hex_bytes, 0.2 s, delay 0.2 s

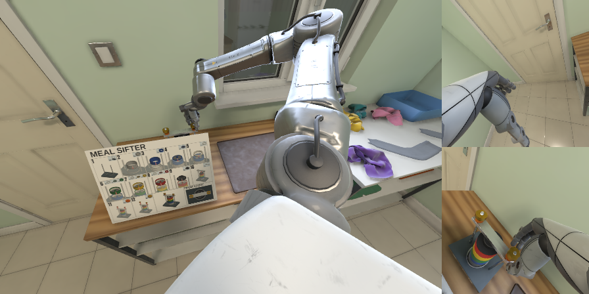R -130 422 568, 0 100 0, -56 0 83, 37, tips 14 24 134, 25 77 135, 7 78 136, -11 43 71. L -621 255 -160, 0 100 0, 78 0 -62, 104, tips 9 10 133, 25 -112 135, 6 -113 135, -11 -113 131. Base. Head -51 45. Camera 626, 0 71 71, 100 0 0

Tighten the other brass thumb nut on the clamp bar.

800800800800800800C9C80781F8008007D38008007C8800800800800800800800800800800000800800800800800800800800800800800800800800800800800
